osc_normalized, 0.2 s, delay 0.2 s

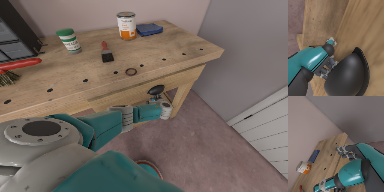R 333 -160 1202, 30 95 7, 91 -26 -31, 63, tips 10 -8 81, 14 69 82, 3 70 83, -8 70 80, -19 69 68. L 451 179 819, 77 61 21, -16 -13 98, 0, tips 35 -58 48, 13 -21 65, 4 -25 70, -7 -27 72, -17 -32 70. Camera 104 38 1247, 53 33 -79, 53 -85 0

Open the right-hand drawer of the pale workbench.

[0.007, 0.015, 0.001, 0.000, 0.000, 0.000, -1.00, 0.000, 0.000, 0.000, 0.000, 0.000, 0.000, 0.000, 0.000, 0.000, 0.000, 0.000, 0.000, 0.000, 0.000, 0.000, -0.065, -0.091, 0.003, 0.000, 0.000, 0.000, 1.00, 0.000, 0.000, 0.000, 0.000, 0.000, 0.000, 0.000, 0.000, 0.000, 0.000, 0.000, 0.000, 0.000, 0.000, 0.000]
